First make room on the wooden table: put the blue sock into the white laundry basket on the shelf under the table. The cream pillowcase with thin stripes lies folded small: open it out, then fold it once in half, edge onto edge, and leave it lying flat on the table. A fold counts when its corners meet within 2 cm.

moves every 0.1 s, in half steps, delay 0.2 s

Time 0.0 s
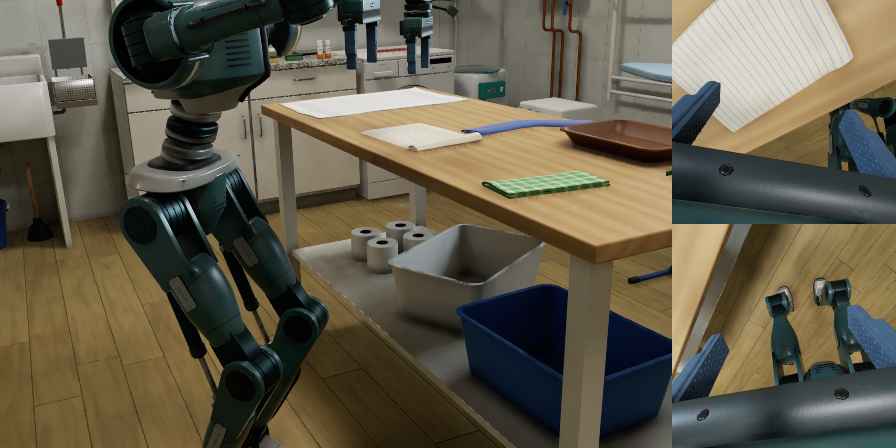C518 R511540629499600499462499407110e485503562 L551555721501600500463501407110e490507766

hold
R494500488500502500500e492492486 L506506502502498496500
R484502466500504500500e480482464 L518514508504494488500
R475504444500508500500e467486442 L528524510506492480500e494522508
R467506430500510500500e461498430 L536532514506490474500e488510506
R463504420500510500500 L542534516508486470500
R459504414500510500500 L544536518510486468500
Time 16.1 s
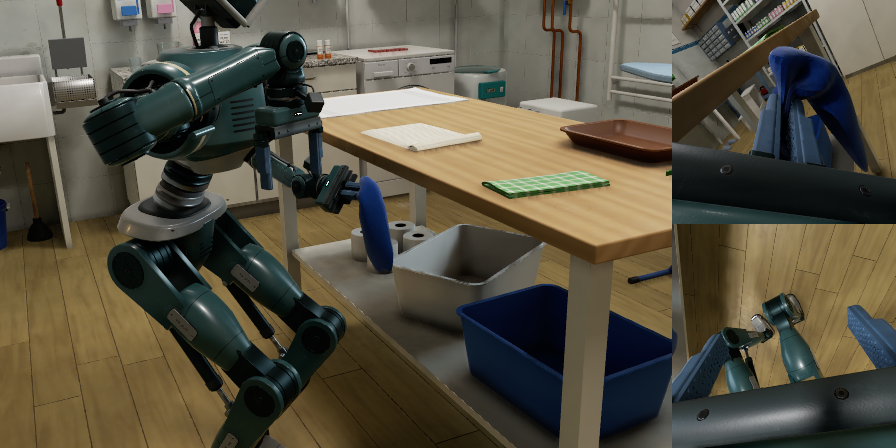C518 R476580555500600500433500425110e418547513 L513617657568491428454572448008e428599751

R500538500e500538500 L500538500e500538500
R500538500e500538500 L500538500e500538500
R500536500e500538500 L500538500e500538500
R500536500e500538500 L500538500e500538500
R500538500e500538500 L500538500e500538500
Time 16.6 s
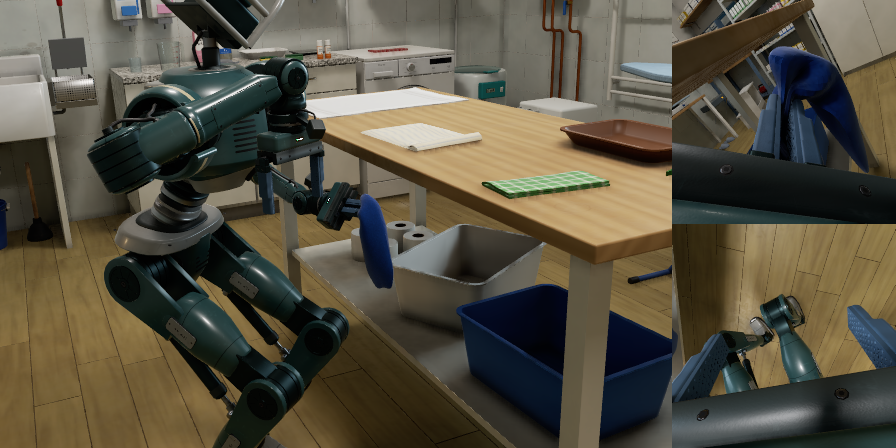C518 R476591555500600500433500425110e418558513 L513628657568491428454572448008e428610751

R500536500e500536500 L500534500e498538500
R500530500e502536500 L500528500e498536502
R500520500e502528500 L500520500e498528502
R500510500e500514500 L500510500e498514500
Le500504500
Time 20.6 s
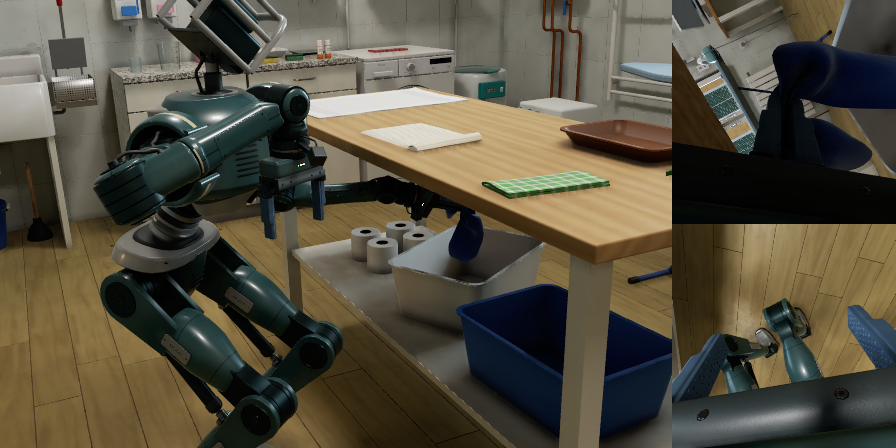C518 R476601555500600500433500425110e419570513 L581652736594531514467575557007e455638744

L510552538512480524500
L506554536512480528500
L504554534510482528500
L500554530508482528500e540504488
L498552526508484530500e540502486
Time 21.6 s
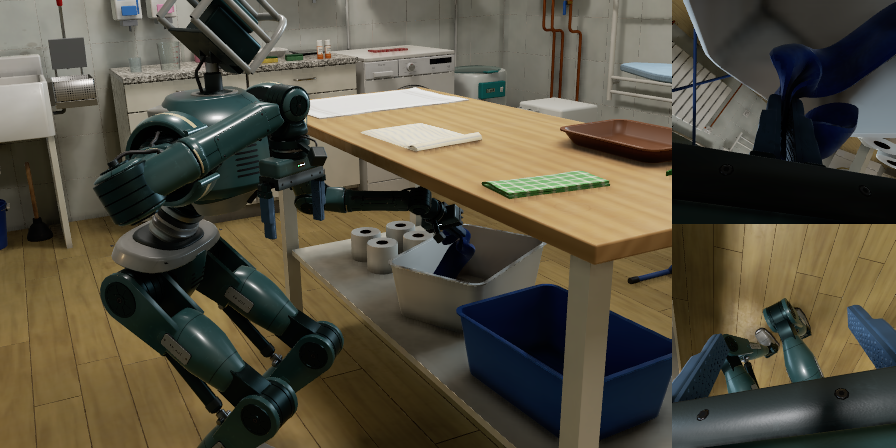C518 R476601555500600500433500425110e419570513 L584680754558565549420534550007e476640738

L492536504494496532500
L492532500492498532500
L494524496490502526500
L498516492490504518500
L500510492492502512500
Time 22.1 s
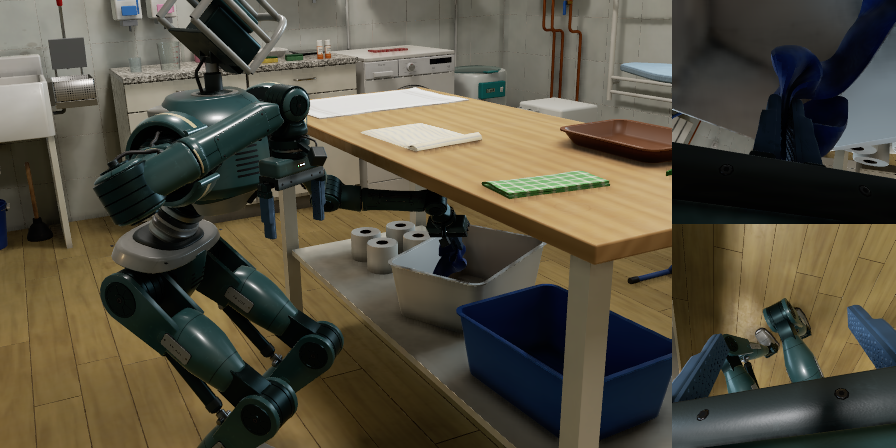C518 R476601555500600500433500425110e419570513 L582690755534581548412510546007e487637736

L500506494494502508500
L500502496496502506500
hold
hold
hold
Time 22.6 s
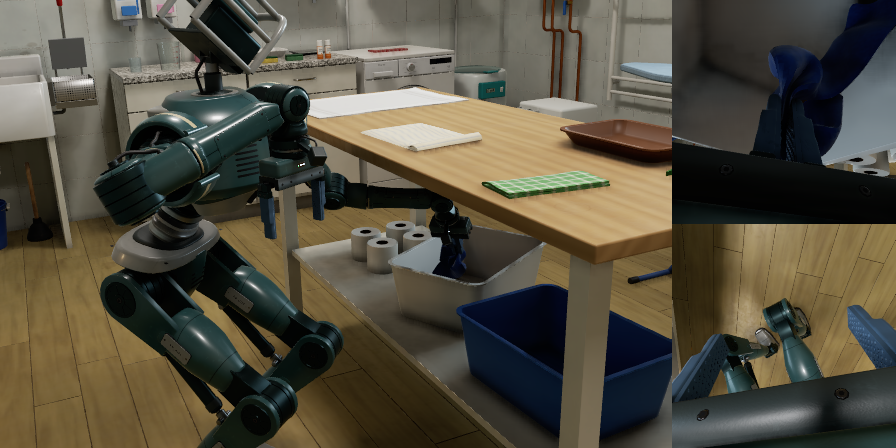C518 R476601555500600500433500425110e419570513 L582692753528587541412506548007e491636735

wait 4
L498502500500500500540
L498502500500500500540
L500500500500500500540
L502498500500500500540
L500498500500500500540
L500500500500500500540
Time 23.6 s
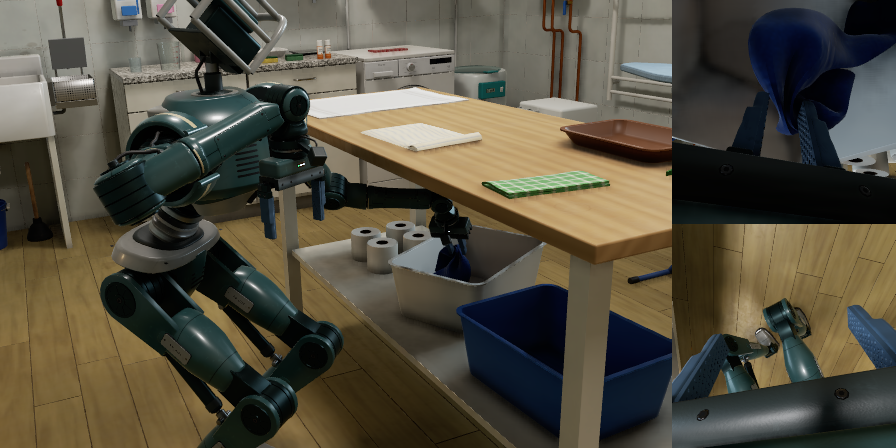C518 R476601555500600500433500425110e419570513 L581692753528587541412506548033e491636735

L500500500500500500540
L500500500500500500535
hold
hold
hold
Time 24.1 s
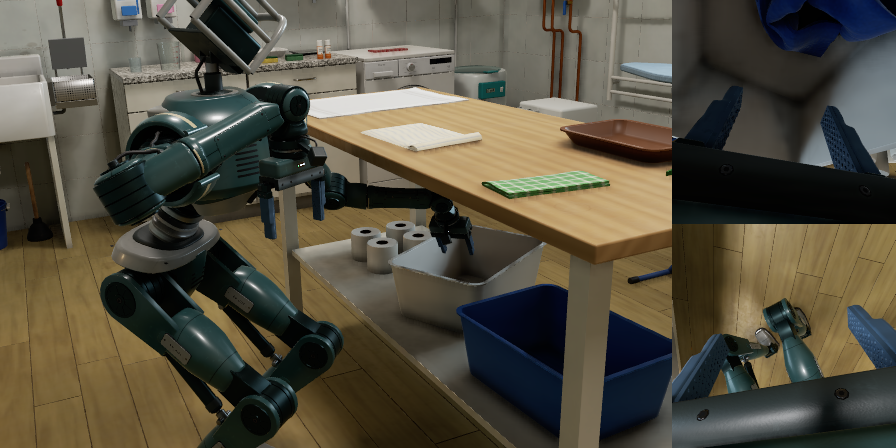C518 R476601555500600500433500425110e419570513 L581692753528587541412506548078e491636735

hold
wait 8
L498490482500498492500
L494476462498496484500
L493468442496496476500
L495464428496498470500
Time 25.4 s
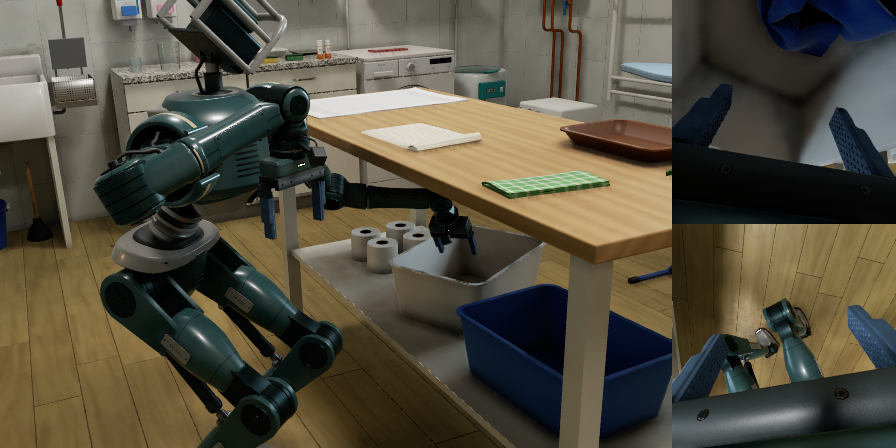C518 R476601555500600500433500425110e419570513 L581691752530586541412508547090e490636735

L493464420494500468500e452530481
L491464418490500468500
L485466420488502468500
L481470422486506468500
L477478428482508472500
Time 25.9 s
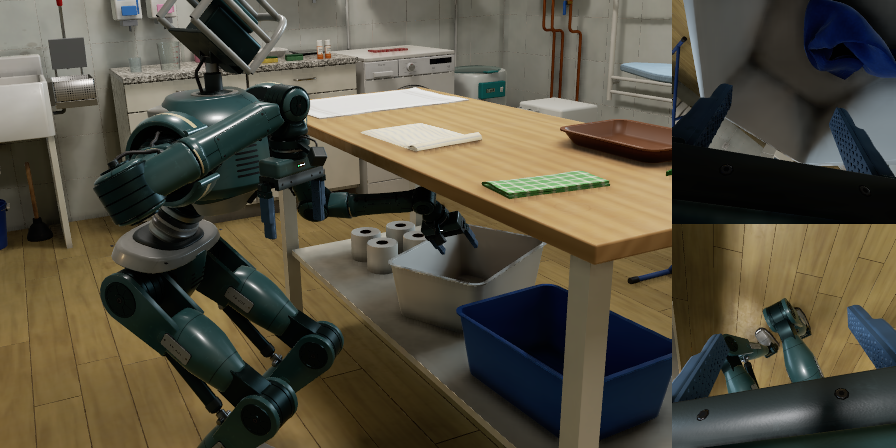C518 R476601555500600500433500425110e419570513 L579681732552577537417534544090e478643731

L471484432480510474500
L465486436478512476500
L461488440476512478500e432506491
L459490444474512480500e432502493
L457490448472514482500e434496501
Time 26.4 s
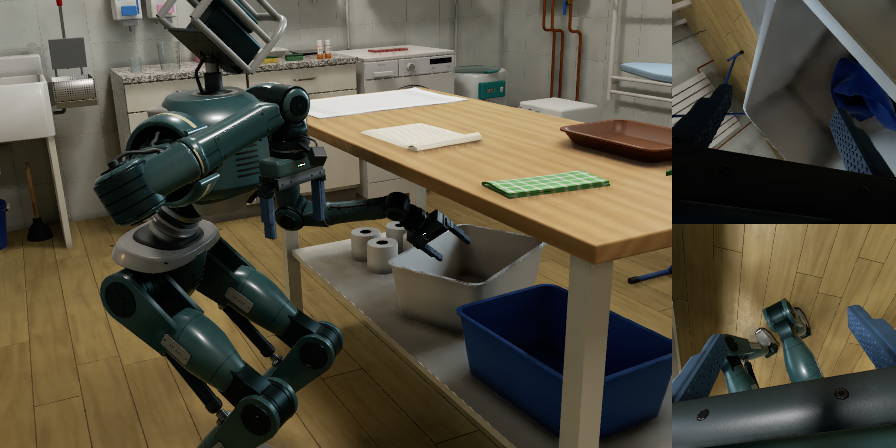C518 R476601555500600500433500425110e419570513 L572675713573565520434562541090e461647729

L455490450472514484500
L453488450472514486500
L453484452470514486500
L456482454470512488500
L457480452470512490500
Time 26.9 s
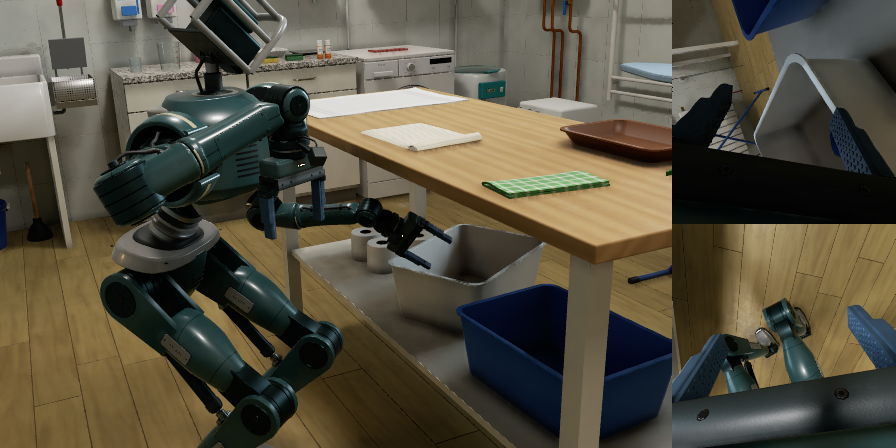C518 R476601555500600500433500425110e419570513 L560672698584554494450582529090e443646729

L457478452468512490500
L458476454468512492500
L456474454468512494500
L456470454468512494500
L456470456466512496500
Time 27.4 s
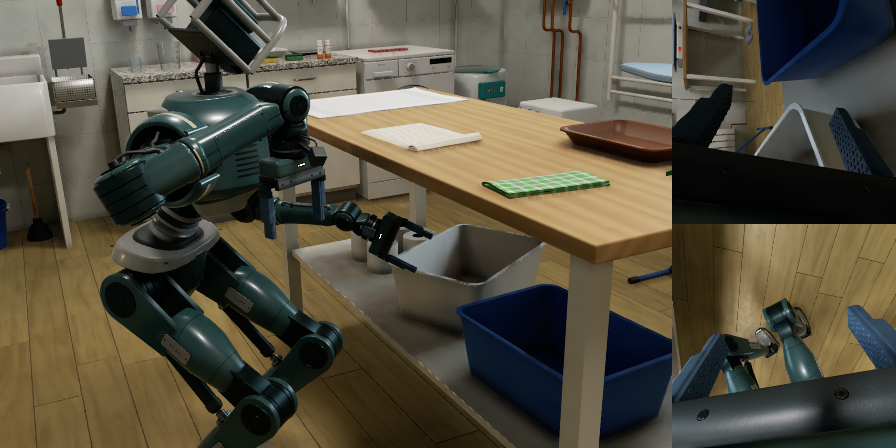C518 R476601555500600500433500425110e419570513 L547666685587540470461592508090e431640732

L458468458466512496500
L456466460468512496500
L454466460468512498500
L454464462468514498500
L454462464468514500500
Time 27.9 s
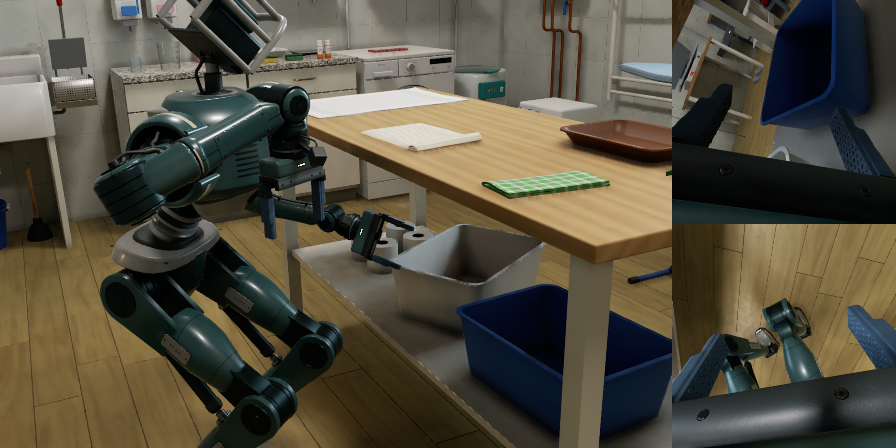C518 R476601555500600500433500425110e419570513 L535657673584523450464592483090e425633738

L454462464468514500500
L454460466468514500500
L454460468468514500500
L460462472472514502500
L466468476476512502500
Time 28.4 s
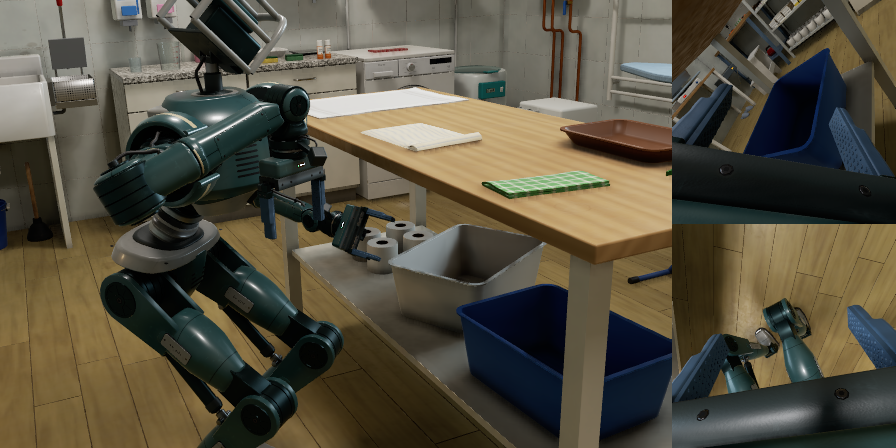C518 R476601555500600500433500425110e419570513 L522647663576505436461583460090e424626746

L474474482482510500500
L484482488488506500500e516492516
L492492494494504500500e512496510
Le506500504
hold
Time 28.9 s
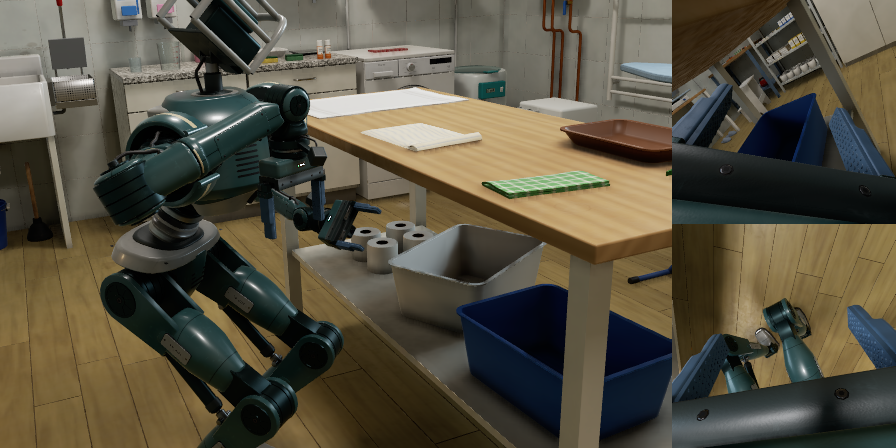C518 R476601555500600500433500425110e419570513 L513639657570492429455573448090e427623751

hold
hold
R500494500e498492500 L500494500e500494500
R500484500e498482500 L500484500e500482498
R500472500e500472500 L500472500e500470498
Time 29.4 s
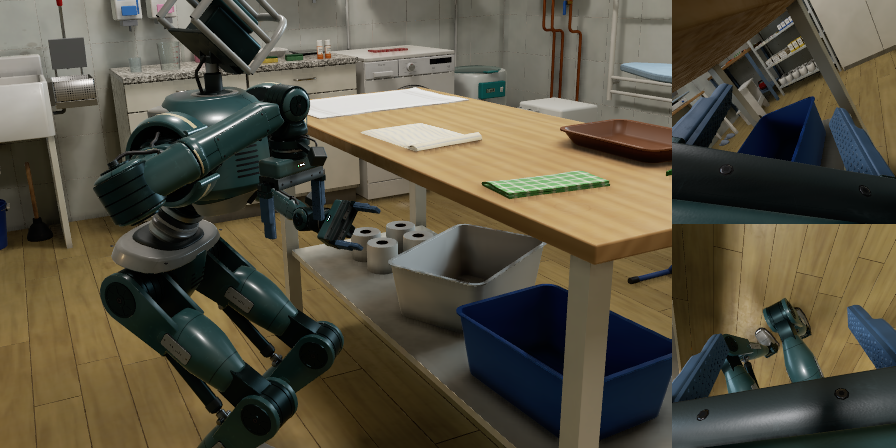C518 R476601555500600500433500425110e419570513 L513638657569491428455573448090e428623752

R500462500e500462500 L500462500e500462500
R500454500e502458500 L500454500e498460500
R500450500e502458500 L500450500e498458500
R500454500e502458500 L500454500e498460500
R500462500e500460500 L500462500e500462500
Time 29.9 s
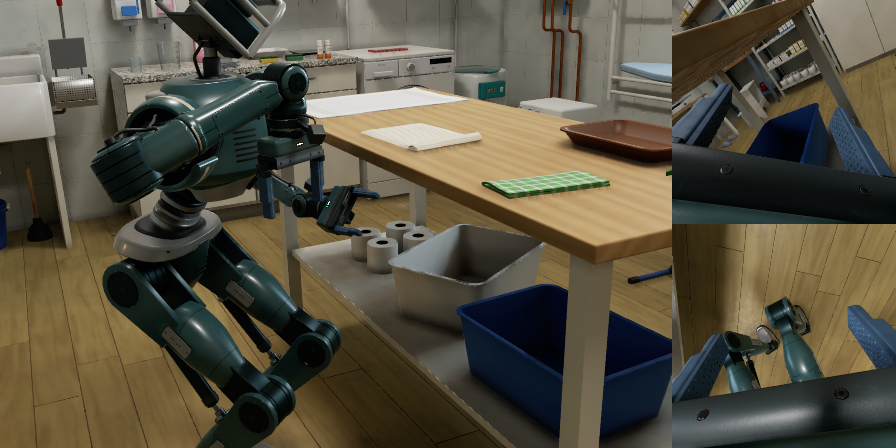C518 R476590555500600500433500425110e419562513 L513628657569491428455573448090e427614752

R500464500e500464500 L500464500e500462500
R500462500e500462500 L500460500e500460500
R500462500e498460500 L500462500e500460500
R500462500e498460500 L500462500e500460500
R500460500e500460500 L500460500e500460500
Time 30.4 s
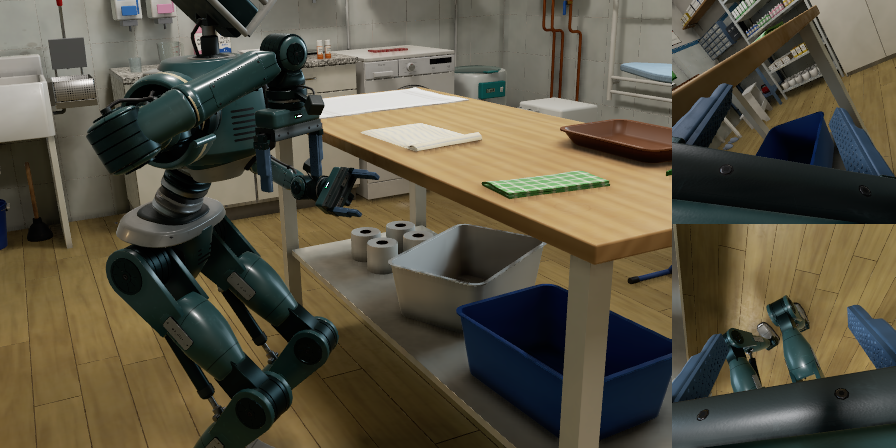C518 R476579555500600500433500425110e419550513 L513616657569491428455573448090e427603752

R500460500e500460500 L500460500e500460500
R500460500e500460500 L500460500e500460500
R500460500e500460500 L500458500e500460500
R500462500e500462500 L500462500e500462500
R500462500e500462500 L500464500e500462500
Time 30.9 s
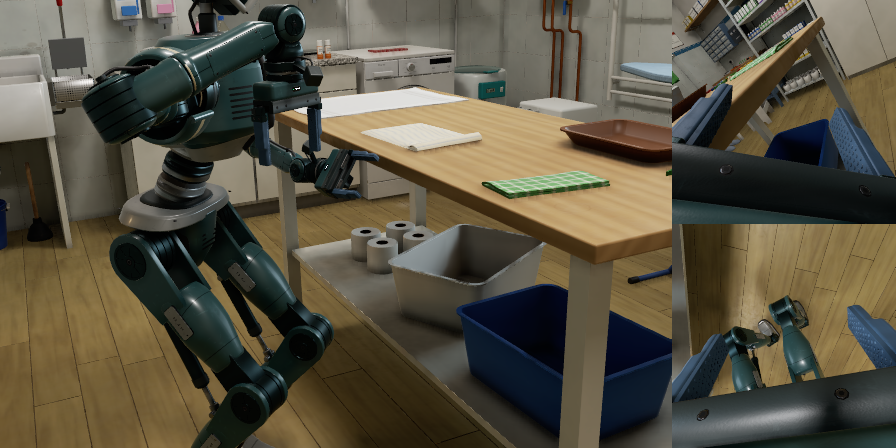C518 R476568555500600500433500425110e419539513 L513605657569491428455573448090e427592752

R500462500e500462500 L500462500e500460500
R500464500e498462500 L500464500e502460500
R500470500e496462500 L500470500e504462500
R500480500e496472500 L500480500e504472500
L500492500
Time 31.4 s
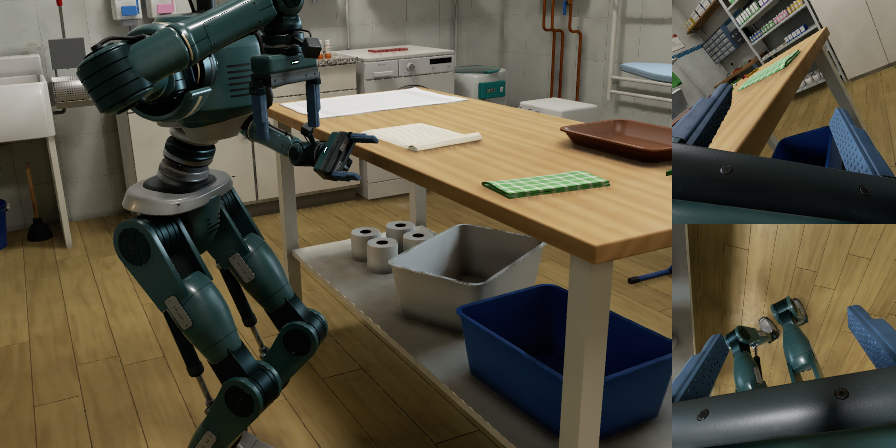C518 R476557555500600500433500425110e419528513 L513595657569491428455573448090e427581752

R500498500 L500498500
hold
hold
hold
L492498482500508498500
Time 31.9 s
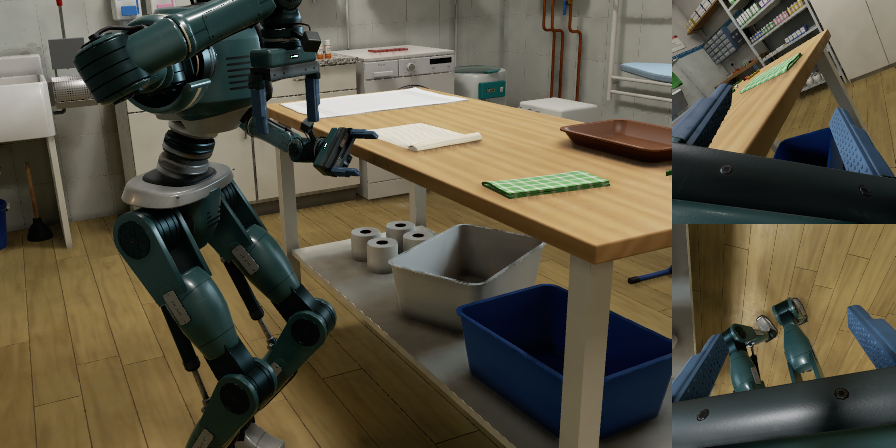C518 R476556555500600500433500425110e419525513 L513593657569491428455573448090e428577752

L484496462498516496500
L481486448498522494500
L481476442496528490500
L481466442494530488500
L481460444494532488500
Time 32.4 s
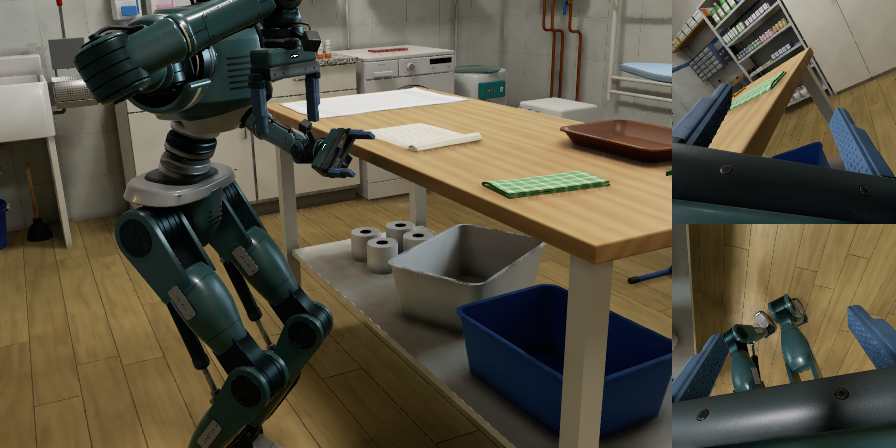C518 R476556555500600500433500425110e419525513 L510591648559488420451574453090e434580753

L483456452494532488500
L486454458494532488500
L488454466498534488500
L490454472500534486500
L496460480504530486500
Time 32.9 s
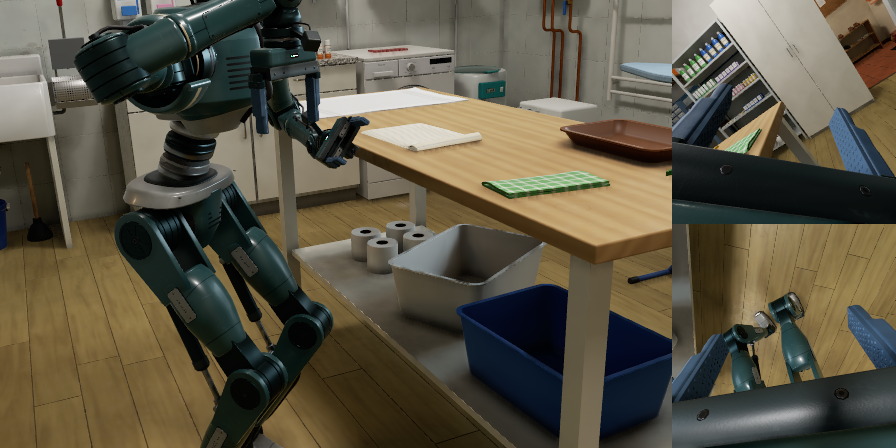C518 R476556555500600500433500425110e419525513 L505579634530477407448577464090e459583755

L500464486508528488500
L508472496512526490500
L520480504514522490500
L532490510518516490500
L544500516520512490500
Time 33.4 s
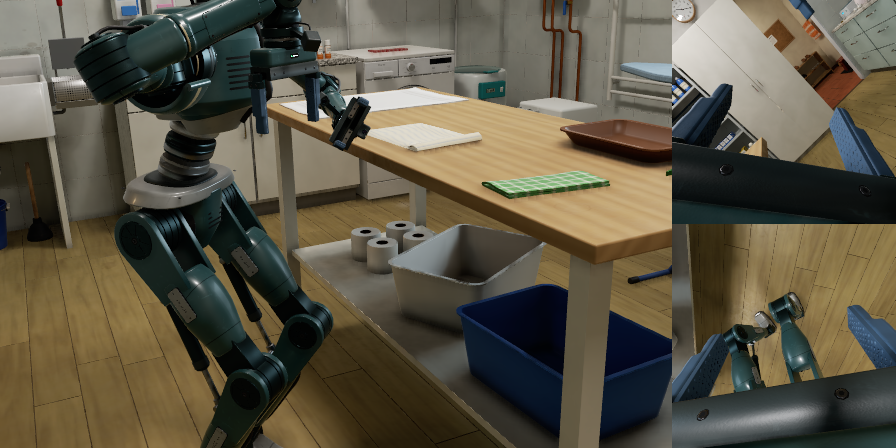C518 R476556555500600500433500425110e419525513 L506570631502483402450585484090e487570757

L554506521522508492500
L562510529524506494500
L562514535524504494500
L562516539524502494500
L558514545526504494500
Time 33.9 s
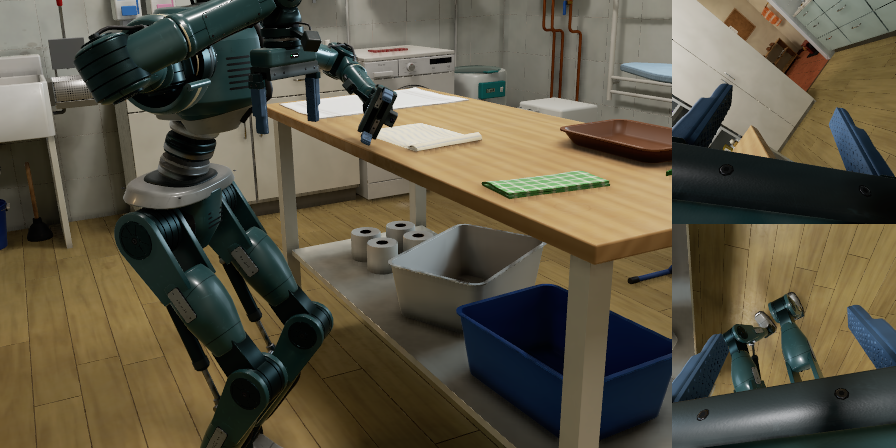C518 R476556555500600500433500425110e419525513 L520571637492504400456590507090e499551760

L555512553528506496500
L551512561530504496500
L545512568534504496500
L539512570536502498500
L533512570534500498500
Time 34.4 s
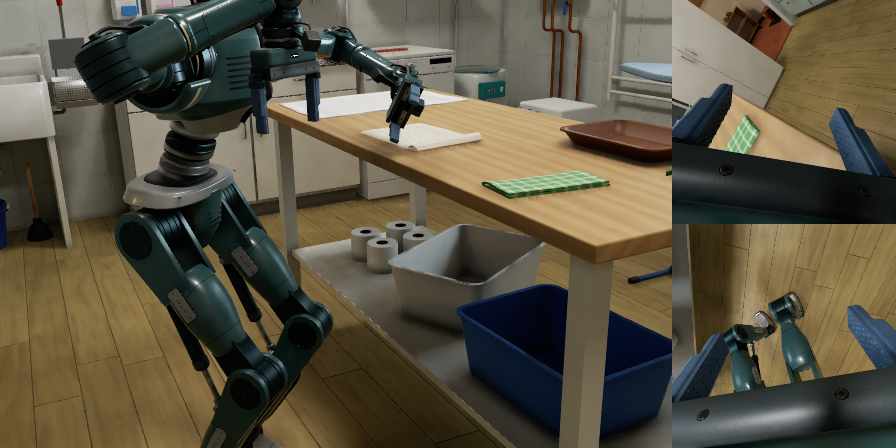C518 R476556555500600500433500425110e419525513 L535575652489531405462587532090e498540762

L529510570534500498500
L527510572534498498500
L525512572534496498500
L521512574534496498500
L519514574534498498500
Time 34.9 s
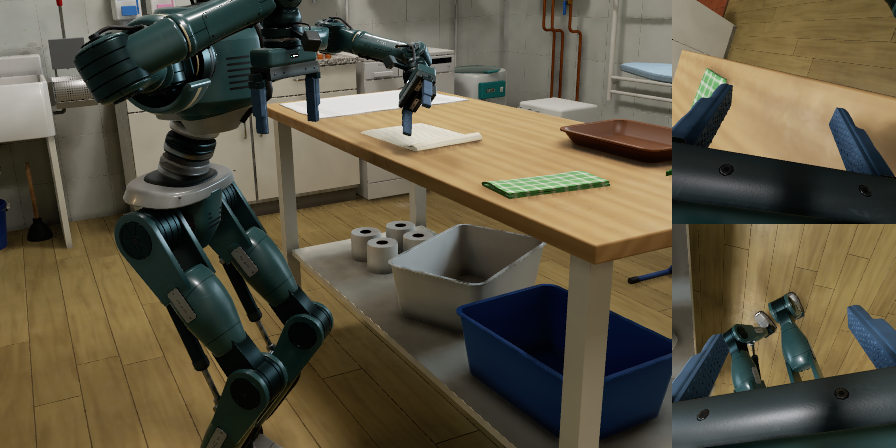C518 R476556555500600500433500425110e419525513 L544578672491560421463572559090e494535765

L517512576534498498500
L515512576534496498500
L513512578536496498500
L511512580536498500500
L509512580534498500500
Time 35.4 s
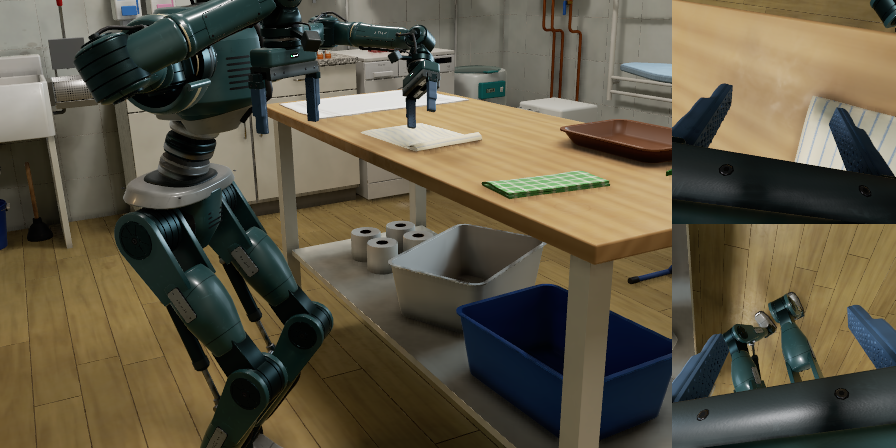C518 R476556555500600500433500425110e419525513 L549581693495583444461550578090e490532767

L507510580534498498500
L505510582534498498500
L503512584534498498500
L503512584534496498500
L501508574530496498500
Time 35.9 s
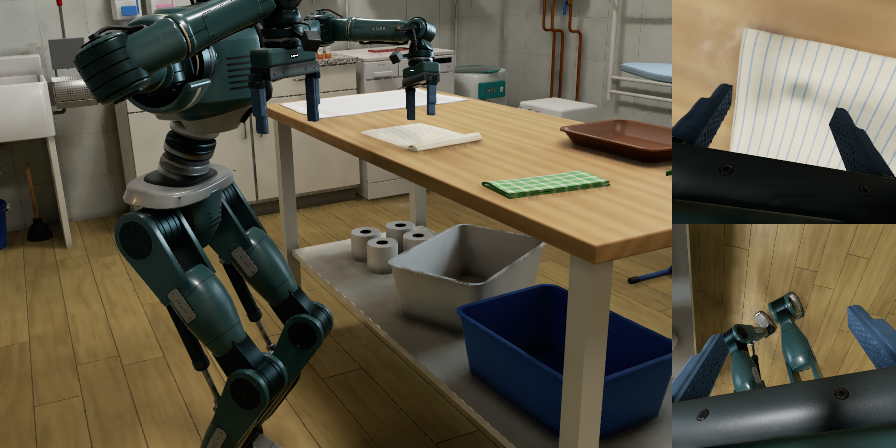C518 R476556555500600500433500425110e419525513 L551584716498597474460523589090e488530768

L501506564526496498500
L501504548520496500500
L500506532512498500500
L500518516506498500500
L500530504
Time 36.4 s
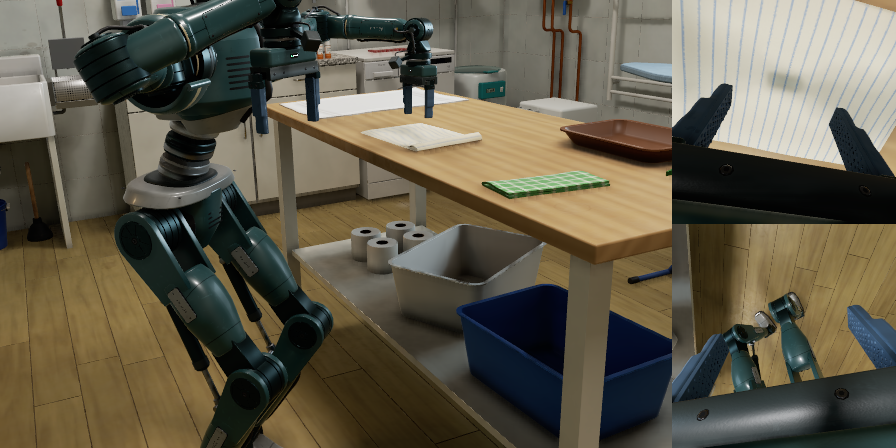C518 R476556555500600500433500425110e419525513 L552586734500600498456502590090e485528769

L500534500
L500536500
L500536500
L500536498
L500534498
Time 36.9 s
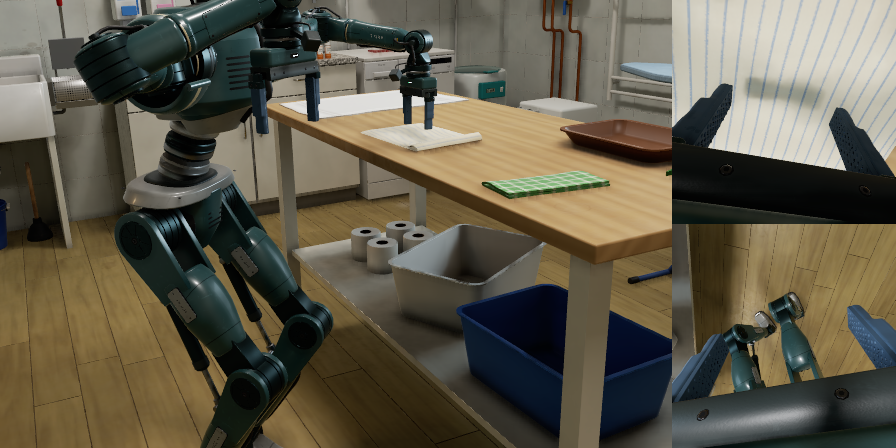C518 R476556555500600500433500425110e419525513 L552595735500600499456500590090e485528769

L500530500
L500518500
hold
hold
hold
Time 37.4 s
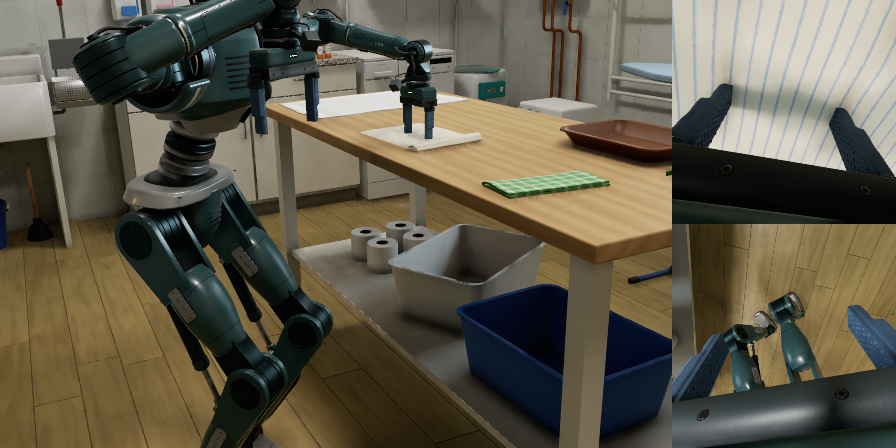C518 R476556554500600500433500425110e419525513 L552600735500600500456500590090e486529769

hold
L500516500500504500500
L500516500498518500500
L500516500498538500500
L500516500498562500500
L498516500498580500500
L498516500498588502500
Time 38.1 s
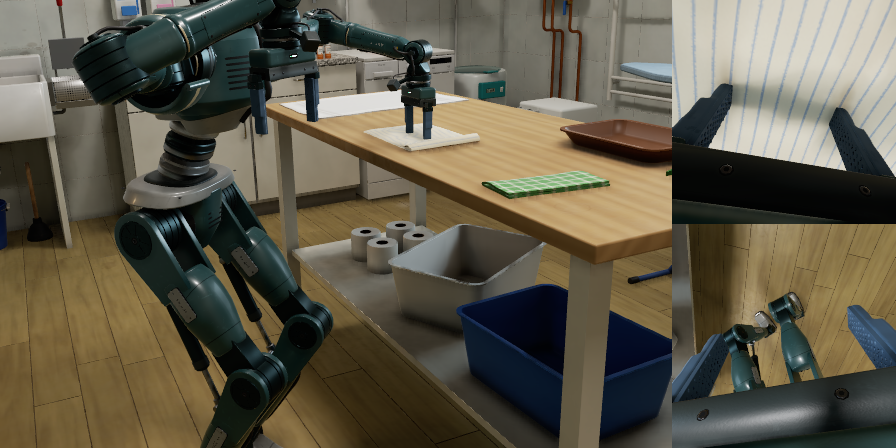C518 R476556554500600500433500425110e419525513 L552600735501600500468500595090e486529769

L500516500498590502500
L498516500496590502500
L498516500496590500500
L498516498498590500500
L498516498498590502500
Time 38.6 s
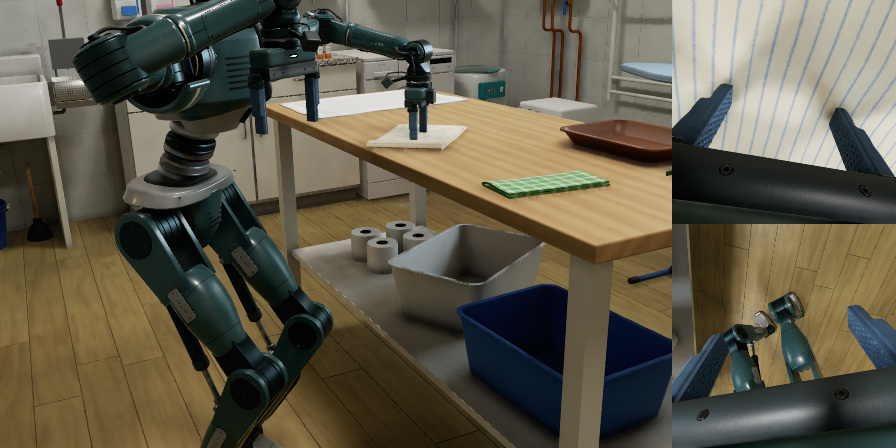C518 R476556554500600500433500425110e419525513 L552600735501600500544499590090e486529769

L498516498498592504500
L498516500498592502500
L498516498498590502500
L496516498498590502500
L496516500498590502500
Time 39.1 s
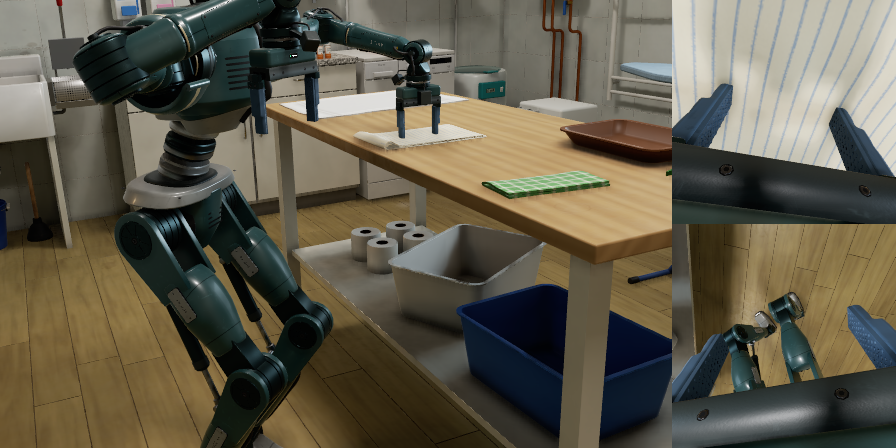C518 R476556554500600500433500425110e419525513 L552600735501600500596499528090e486528769

L498516500498590502500
L498516500500588502500
L498516500500590500500
L498516500498590500500
L498516500498588502500
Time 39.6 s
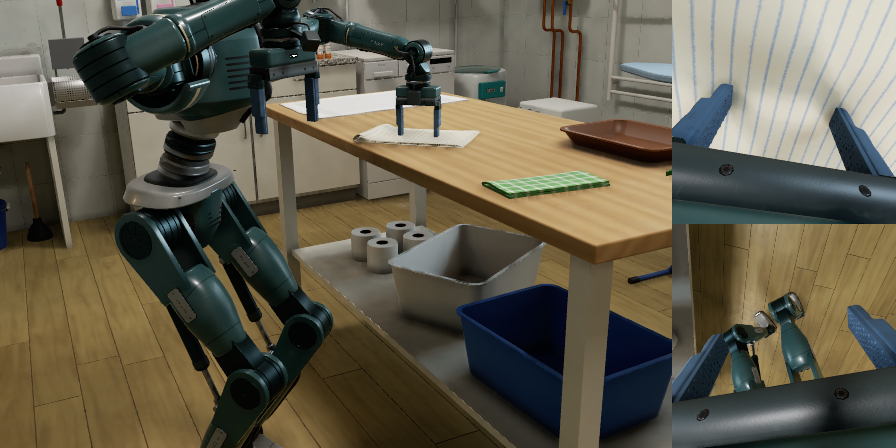C518 R476556554500600500433500425110e419525513 L552600735501600500586499449090e486528769

L500516500498572502500
L500516496498554500500
L504516478500530500500
L510516456
L513516436498504502500
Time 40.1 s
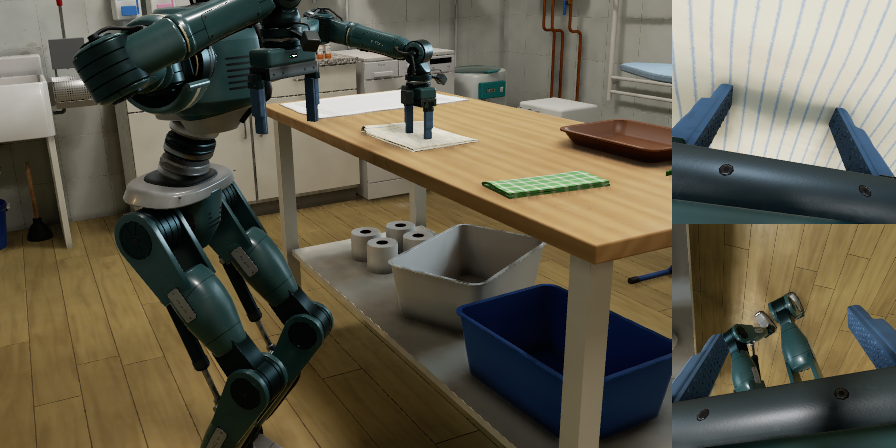C518 R476556554500600500433500425110e419525513 L552600735500600500534500406090e486528769

L515516428498504502500
L515516424
L515516422e548536471
L515516422e550534465
L517516422e548534463
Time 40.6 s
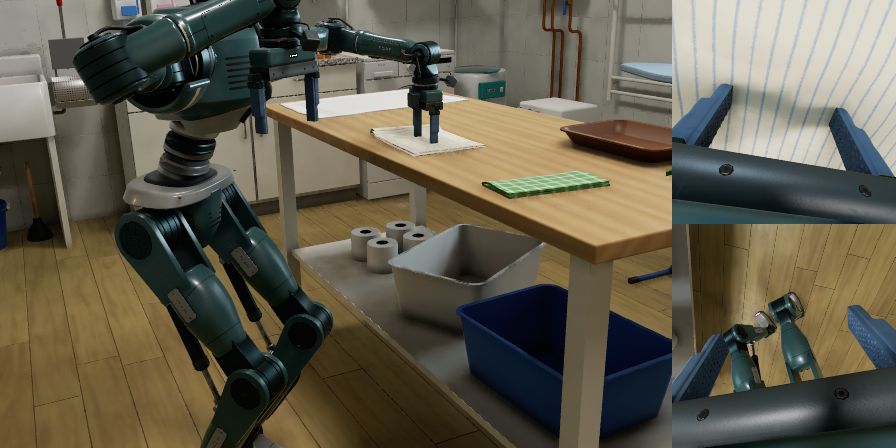C518 R476556555500600500433500425110e419525513 L556600720501600500530500405090e495536764

L515516424e548532459
L515516424
L517516424
L515516424
L515516424
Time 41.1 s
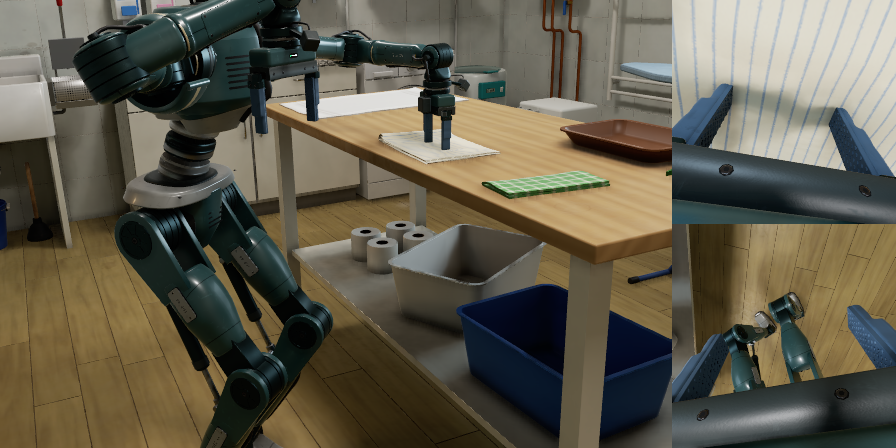C518 R476556555500600500433500425110e419525513 L560600700501600500530500405090e508544754

L515516422
L517516422
L517516424
L515516426
L515516428
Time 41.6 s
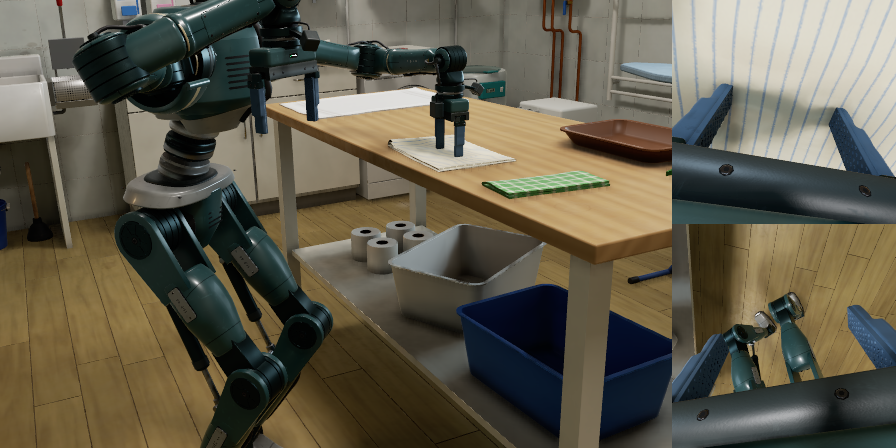C518 R476555555500600500433500425110e419525513 L565600679501600500530500405090e519550740

L513516440
L510516454
L504516472
hold
hold
